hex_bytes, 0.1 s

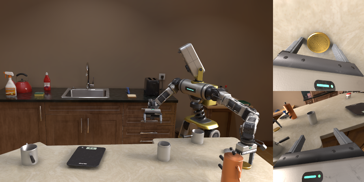R 133 543 1524, -3 26 -97, -100 0 3, 98. L 614 649 1169, 0 100 0, -90 0 -44, 98. Base. Camera 661, 1 22 98, 100 -4 0

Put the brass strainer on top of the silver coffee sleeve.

8008008008008008001BF7FE8008048007FE7E4790800800800
